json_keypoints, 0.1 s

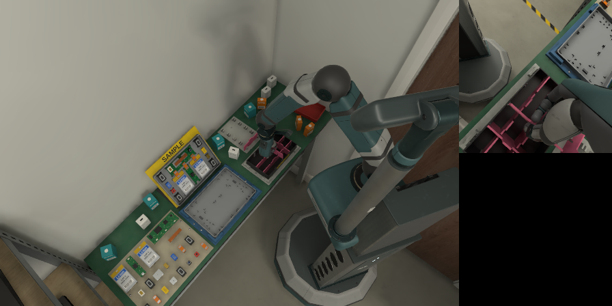R 378 212 887, 27 -55 -79, -44 66 -61, 0, tips 16 42 123, 19 53 109, 7 44 75. Base. Camera -253 566 2134, 47 -12 -87, -32 -95 -5
{"arm": {"points": [345.6, 278.3, 982.3, 382.1, 205.8, 893.4, 373.4, 219.1, 881.2], "thumb": [15.6, 42.4, 122.7], "index": [18.8, 53.2, 108.7], "middle": [6.5, 43.8, 74.7]}, "base": [0.0, 0.0, 0.000]}

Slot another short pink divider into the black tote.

{"arm": {"points": [345.4, 278.4, 979.5, 382.1, 206.0, 890.5, 373.4, 219.2, 878.4], "thumb": [17.5, 49.1, 120.5], "index": [18.9, 50.6, 107.4], "middle": [6.4, 43.2, 74.8]}, "base": [0.2, 0.0, 0.000]}
